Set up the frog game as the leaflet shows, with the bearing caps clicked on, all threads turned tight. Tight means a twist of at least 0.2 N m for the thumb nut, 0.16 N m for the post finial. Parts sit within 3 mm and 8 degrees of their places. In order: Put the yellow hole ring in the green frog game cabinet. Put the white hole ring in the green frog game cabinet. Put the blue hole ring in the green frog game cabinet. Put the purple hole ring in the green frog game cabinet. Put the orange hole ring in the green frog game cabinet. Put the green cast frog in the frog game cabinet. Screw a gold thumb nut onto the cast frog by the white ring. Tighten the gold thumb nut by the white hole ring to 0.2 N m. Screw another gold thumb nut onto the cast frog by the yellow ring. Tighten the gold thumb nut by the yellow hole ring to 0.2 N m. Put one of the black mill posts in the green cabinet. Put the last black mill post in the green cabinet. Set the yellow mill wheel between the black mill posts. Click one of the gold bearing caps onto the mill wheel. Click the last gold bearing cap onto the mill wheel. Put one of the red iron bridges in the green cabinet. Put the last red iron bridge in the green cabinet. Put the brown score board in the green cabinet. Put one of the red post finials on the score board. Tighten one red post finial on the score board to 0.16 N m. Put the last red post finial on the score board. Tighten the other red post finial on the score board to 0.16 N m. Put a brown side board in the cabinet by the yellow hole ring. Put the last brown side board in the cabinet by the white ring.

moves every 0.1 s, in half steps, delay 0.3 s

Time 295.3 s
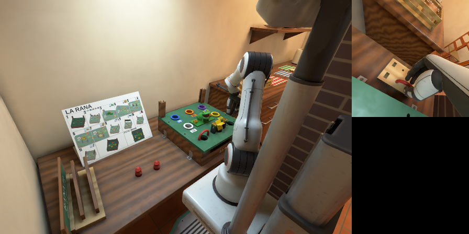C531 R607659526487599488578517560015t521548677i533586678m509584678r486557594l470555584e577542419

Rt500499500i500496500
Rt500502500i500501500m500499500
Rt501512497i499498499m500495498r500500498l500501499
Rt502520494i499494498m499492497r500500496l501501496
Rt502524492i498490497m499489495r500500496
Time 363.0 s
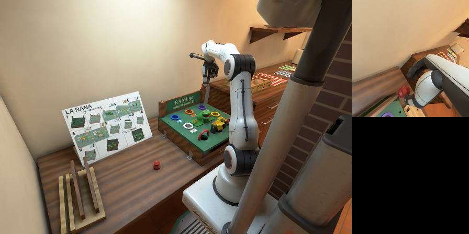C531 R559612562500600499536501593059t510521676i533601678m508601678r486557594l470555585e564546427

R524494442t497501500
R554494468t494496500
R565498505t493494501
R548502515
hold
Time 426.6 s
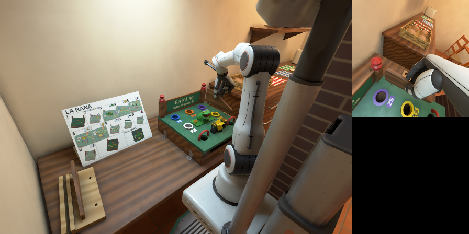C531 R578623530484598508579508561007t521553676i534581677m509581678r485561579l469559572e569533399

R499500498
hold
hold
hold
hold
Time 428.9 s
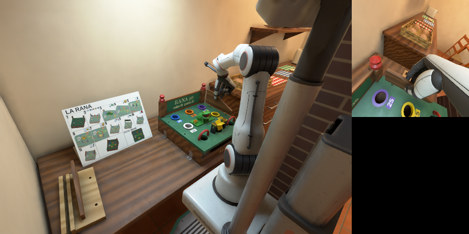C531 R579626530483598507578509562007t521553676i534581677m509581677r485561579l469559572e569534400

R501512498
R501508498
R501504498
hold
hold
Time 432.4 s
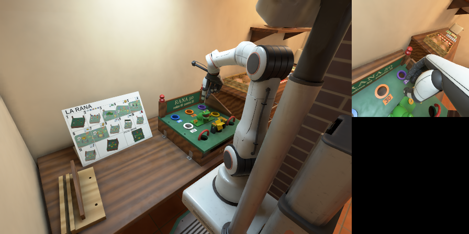C531 R551619512483599499545509589024t521544676i534589678m509589677r486557594l470556584e568531381

R422508441500464500500
R420508440500464500500
R422508441500464500500
R424508441498464501500
R424508441498464501500
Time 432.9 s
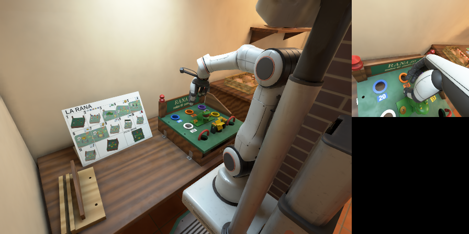C531 R527622494488599494509507599024t521544676i534589678m509589677r486557594l469555584e572531370

R424508439499466502500
R423508437502464501500
R425506437502464501500
R426508435499464502500
R426508435499464502500
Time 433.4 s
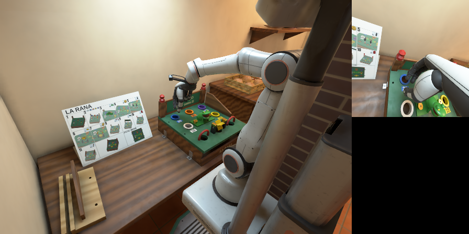C531 R508624479492599491479507597024t521544676i534589678m509589677r486557594l469555584e575531367

R426508435499464502500
R426508434499464502500
R428508434499466502500
R430508435499466502500
R429508432499464502500
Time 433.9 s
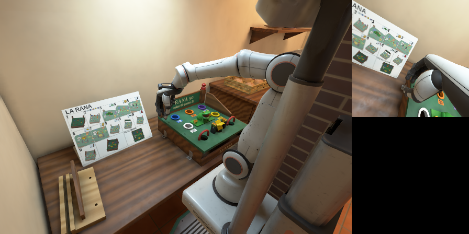C531 R487626462496600491447506585024t521544676i534589678m509589677r486557594l469555584e577531368

R429506432501464504500
R431508433501464504500
R431508431499464502500
R433508431499466502500
R433506431499466504500
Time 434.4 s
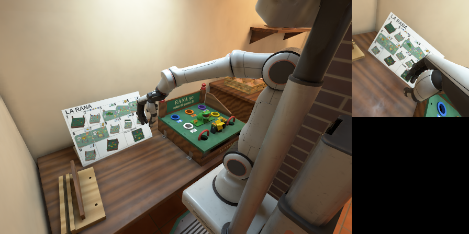C531 R468628444500600492422505562024t521544676i534589678m509589677r486557594l469555584e575531372

R434508430499464504500
R434508428499464504500
R434508428501466504500
R435506426501466504500
R437506426499466504500
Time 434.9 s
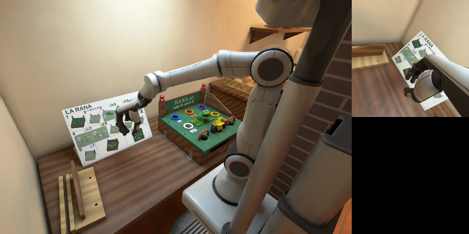C531 R449631425503600494405504532024t521544676i534589678m509589677r486557594l469555584e567531378

R437506426499464504500
R437508426499464504500
R439508425499464504500
R439508425499466504500
R440506423499466504500
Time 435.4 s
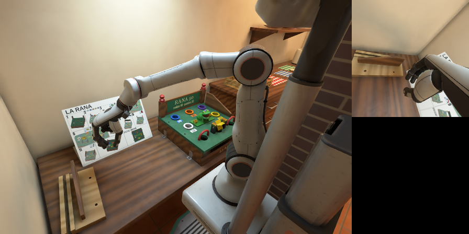C531 R431633405503600497400503499024t521544676i534589678m509589677r486557594l469555584e554532381

R442508424499464504500
R444510429498466506500
R449514434499470504500
R463518451497478503500
R478522470497488503500
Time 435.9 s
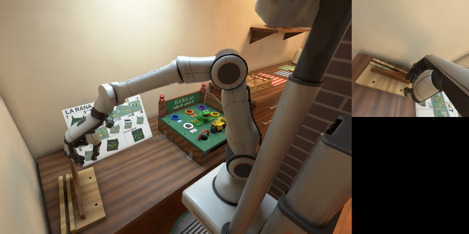C531 R414636384503600500406502465024t521544676i534589678m509589677r486557594l469555584e538536382

R490518486497494503500
R499510498
hold
R502500501
hold
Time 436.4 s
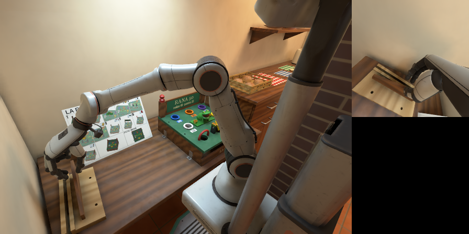C531 R405641372501600499414500449024t521544676i534589678m509589677r486557594l469555584e527541382

hold
hold
hold
R504498501
R503498503
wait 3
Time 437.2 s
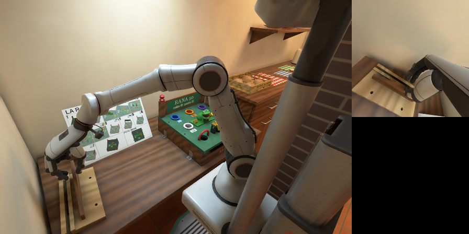C531 R405642372500600499414500449024t521544676i534589678m509589677r486557594l469555584e527541382

R504500499
R504506499
R502518501
R502530501502500501500
R504534501
R504530501
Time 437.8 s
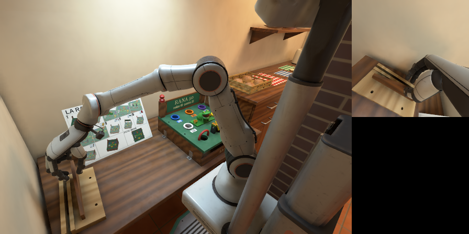C531 R405643373500600499414500449024t521544676i534589678m509589677r486557594l469555584e527541382

R504524501
R502518501
R502510501
R502504499
hold
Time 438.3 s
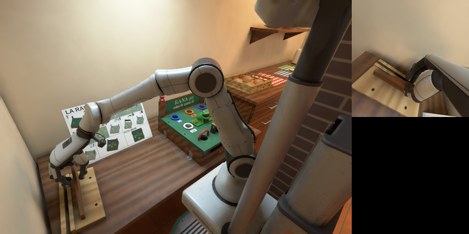C531 R405651373500600500414500449024t521544676i534589678m509589677r486557594l469555584e524543382

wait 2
Rt500505500i500497500m500496500
hold
Ri500497500
Rt500504500i500496500m500496500
Rt500504500
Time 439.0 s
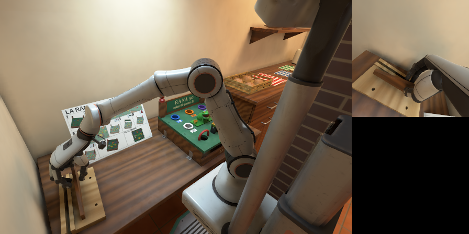C531 R405652373500600500414500449023t521544676i534589678m509588677r486557594l469555584e524543382

Rt500504500i500496500m500496500
Rt500504500i500496500m500496500
Rt500499500i499496500m500501500
Rt500501499i499500500m499500500
Rt501509497i499498499m500497498r500501498l501501499
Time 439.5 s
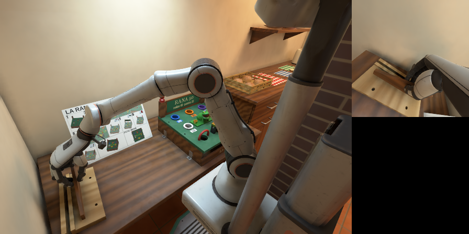C531 R405652373500600500414500449011t521551677i534583678m509583678r486557594l469555584e524543382

Rt502517495i499495498m500493497r500500496l501501496
Rt502521493i498491497m500491496r500500496
Rt502519494r500500496l501501496
Rm499491496r500500496l501501497
Rr500500496l501501497
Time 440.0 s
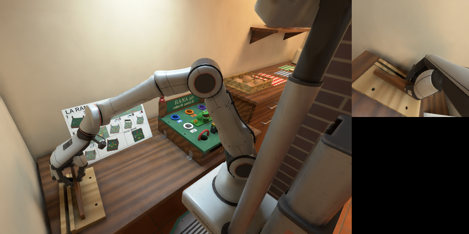C531 R405653373500600500414500449008t521553676i534582678m509582677r486557592l470556583e524543382

Rt502517494r500501496l500501497
Rr500501496l500501497
R502496501
R502494501r499501496l500501497
R502488501
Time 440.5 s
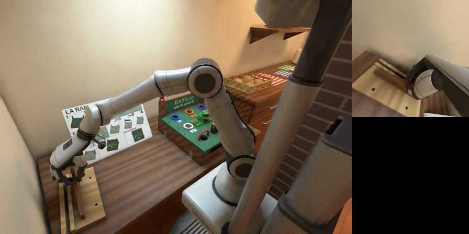C531 R405652373500600500414500449007t521554676i533582678m509582677r486557586l470557577e524543382

R502480501
R504468501t501517494r500502498l500501498
R504456501
R508448507
R518446516
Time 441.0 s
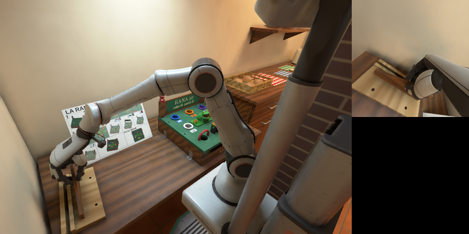C531 R405651373500600500414500449007t521554676i533582678m509582677r486558581l469559573e524543382

R534452531500498500500
R554464550
R568474565500498500500
R573480570499496498500
R577482576501496498500
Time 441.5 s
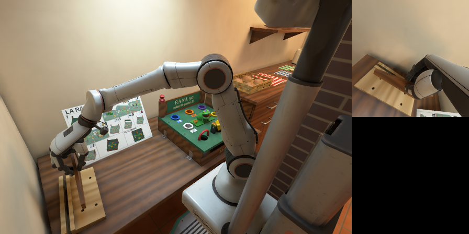C531 R409638376500600500414500449007t521554676i533582678m509582677r486560580l469560572e531539383

R577484576501496498500
R579482576
R579482576501496496500
R577482576
R577484576499496498500
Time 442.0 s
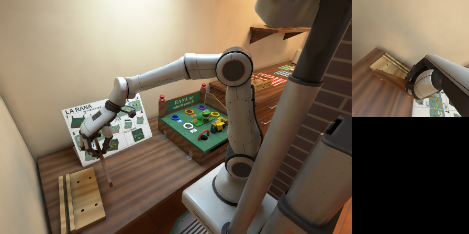C531 R429633396498600499416498446007t521554676i533582678m509582677r486560580l469560572e546534385

R579484576
R579482576501496496500
R577484576501496496500
R577484576
R579484576501496496500
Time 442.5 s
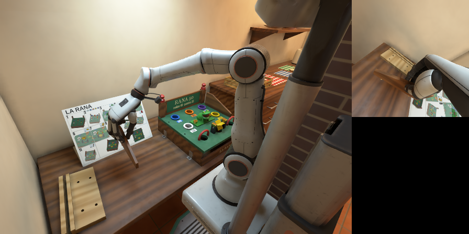C531 R450628416498600498417497444007t521554676i533582678m509582677r486560580l469560572e557532385

R577482576
R577482576501496496500
R577484576
R577484576499496496500
R577484576
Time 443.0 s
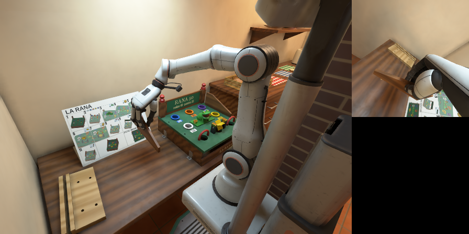C531 R471623436498600499419497441007t521554676i533582678m509582677r486560580l469560572e561531386

R577484578499496498500
R577486578501496498500
R571494570
R560506558501498496500
R543520543
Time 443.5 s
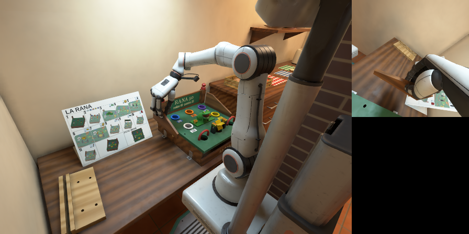C531 R491619457497600498421497439007t521554676i533582678m509582677r486560580l469560572e561532393

R524532524
R512532510501498498500
R504518501501498498500
R501506498
R501500498
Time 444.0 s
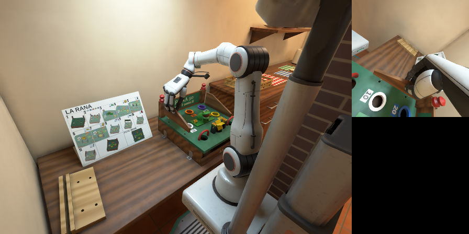C531 R505622471498600498422497438007t521554676i533582678m509582677r486560580l469560572e561535402

hold
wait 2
Rt500516494r499501499
R501498498
hold
hold
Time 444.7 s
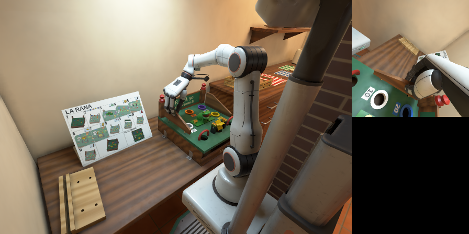C531 R506625471499600498422498437007t521554676i533582678m509582677r486560580l469560572e561535403

R501498498
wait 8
R501500498498502501500
R502502499
R502506499498500501500
R501510498
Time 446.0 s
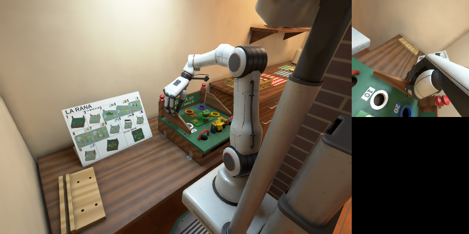C531 R505625471499600498422497438007t521553676i533581678m509582677r485561579l469560572e561535403

R501512498
R501510498
R502506501
R502504501
hold
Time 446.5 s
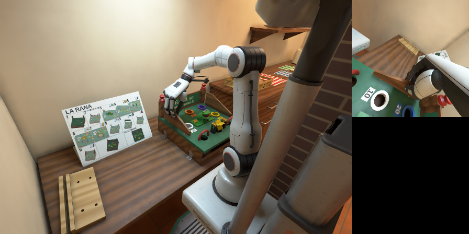C531 R505628471498600496422496438007t521553676i533581678m509582677r485561579l469560572e560535404

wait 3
R501500498
R501504498
R501508498
R502506499
R502502499
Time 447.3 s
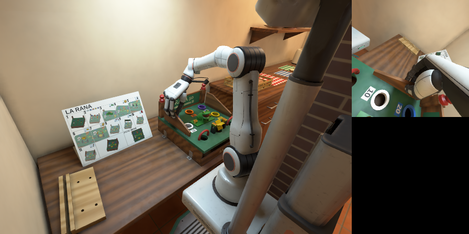C531 R505629471498600497422496438007t521553676i533581678m509582677r485561579l469560572e560535404

Rt501516495i499491497m499490496r500501500
hold
hold
Rt501508497i499496498m500496498
Rt500501500i500501500m501500500r500499500
R500498500t500499500m500501500
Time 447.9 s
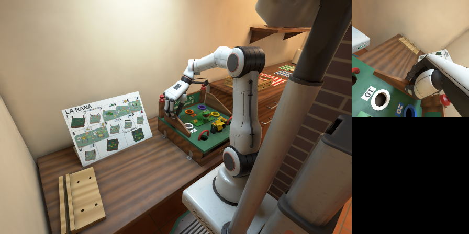C531 R506630471498600497422496438007t521552676i533581678m508581677r486561579l469560572e560536405

Rt500499500i500502500m500502500
R503494497t500499500i500502500m500502500
R507488492t500498500i500503500m500503500
R515470479t500491500i500508500m500508500r500499505l501498505
R520452469t500485500i500513500m500514500r500498505l500498504
R527436460t501482500i500517500m500517500r500498510l501497508
R533428454t501483500i500516500m500516500l500499505
R534422450r500499506l500500504
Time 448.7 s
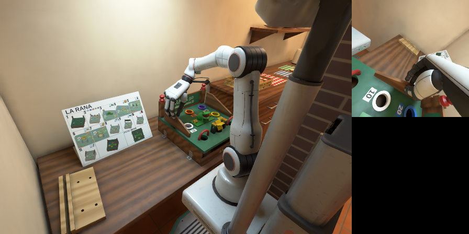C531 R507627469498600497422496438017t521548676i533586678m509586677r486560580l469559573e561535402

R534422450t500494500r500500503l500500502
R534422450r500500503l501500502
R534424452l501500502
R528434456r500500502l501500502
R523446465l500499502
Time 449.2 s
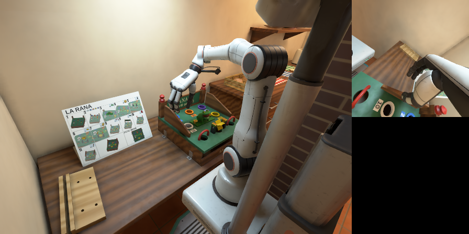C531 R515608457497600498422496438059t521527676i533606678m509607677r486557591l469557581e567531385

R515464477
R507482490l501499501
R503494497
hold
hold
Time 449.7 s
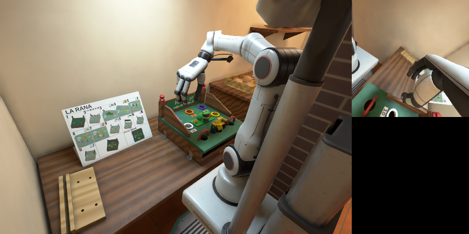C531 R522592446497600498422496438060t521526676i533607678m509607677r486557594l469556584e570531373

hold
hold
hold
hold
hold
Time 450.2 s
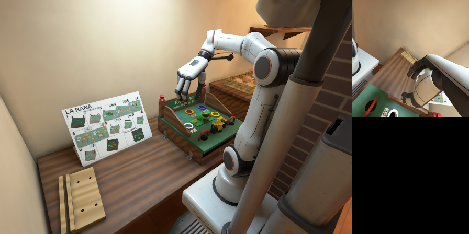C531 R522591446498600497422496438060t521525676i533607678m509607677r486557594l470556584e570531373

hold
hold
hold
hold
hold
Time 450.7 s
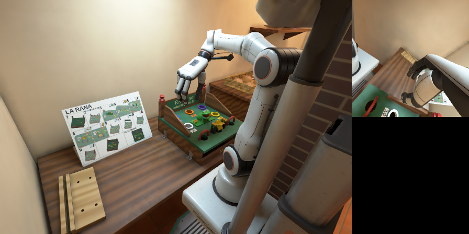C531 R522591446498600497422496438060t521525676i533607678m509607677r486557594l470556584e570531373

hold
hold
hold
hold
hold
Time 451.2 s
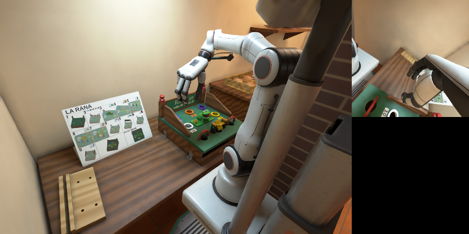C531 R522591446498600497422496438060t521525676i533607678m509607677r486557594l470556584e570531373

done
